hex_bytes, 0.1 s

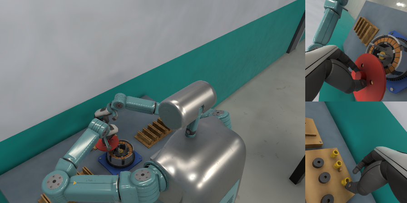R -202 1082 1123, 0 100 0, -97 0 23, 14, tips 15 26 125, 16 67 125, 6 43 74. L -140 978 915, -28 94 21, -59 0 -80, 11, tips 15 -28 124, 15 -63 125, 7 -45 63. Base. Camera 1142, 5 62 79, 100 -9 0

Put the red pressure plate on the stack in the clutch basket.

800800800800800800D9580080080080080080080080080089C74F7C58267FD868FFF800800800800800800800800800800800800
